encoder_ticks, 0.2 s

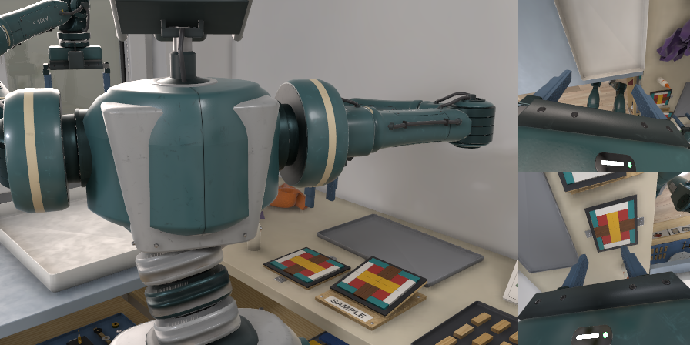R joints 90 92 -93 132 -93 86 17, 306 -359 168, 4 1 -100, -40 92 0, 60. L joints 112 26 -90 71 -74 105 -133, 527 148 376, 0 0 -100, 0 -100 0, 110. Torso joints 394. Base. Camera -805 153 611, 91 -30 -30, -31 -95 1
3068,3100,993,3555,993,3022,2236,60,3327,2340,1021,2851,1209,3246,536,110,394,0,0,2048

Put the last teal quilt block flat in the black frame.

3080,3085,1014,3551,1022,3071,2247,60,3326,2340,1021,2851,1209,3246,536,110,394,0,0,2048
